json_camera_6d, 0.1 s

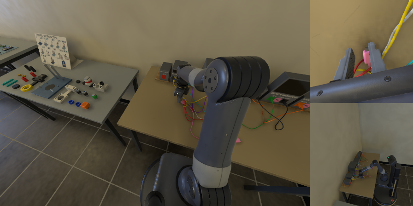R 174 -25 722, 7 64 76, 55 -66 51, 27. Base. Camera 593, 0 -61 -79
{"arm": {"position": [0.174, -0.025, 0.722], "rotation": [-0.832, -0.384, 0.400, 0.550, -0.663, 0.509], "gripper": 0.027}, "base": [0.000, 0.000, 0.000]}

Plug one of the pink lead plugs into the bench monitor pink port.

{"arm": {"position": [0.173, -0.043, 0.700], "rotation": [-0.833, -0.385, 0.398, 0.549, -0.663, 0.509], "gripper": 0.027}, "base": [0.000, 0.000, 0.000]}
